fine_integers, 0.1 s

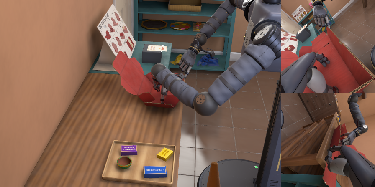R 401 -264 817, 52 10 -85, 0 99 12, 0, tips 33 78 95, 29 110 122, 5 40 64, -10 38 59, -22 38 55. L 478 -5 817, 0 -1 -100, 2 100 -1, 70, tips 16 -3 124, 24 -88 125, 6 -87 125, -10 -40 65, -22 -39 58. Base. Camera 361 1552 1763, 13 -85 -51, -99 -15 0
40140,-26363,81742,447,25906,1573,0,3297,7795,9476,2886,10992,12157,527,4034,6415,-977,3783,5861,-2181,3771,5466,47770,-508,81669,322,31370,-87,6970,1552,-284,12436,2364,-8821,12519,636,-8687,12468,-1012,-4036,6460,-2163,-3921,5836,0,0,0

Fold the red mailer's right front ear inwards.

42175,-26137,81812,477,26290,1594,0,3335,7865,9413,2891,11030,12161,525,4036,6407,-989,3742,5884,-2162,3772,5466,47665,-228,80485,357,31464,-145,6817,1463,-584,12436,2370,-8774,12533,636,-8853,12515,-1016,-4041,6477,-2138,-3921,5837,-3,0,-2
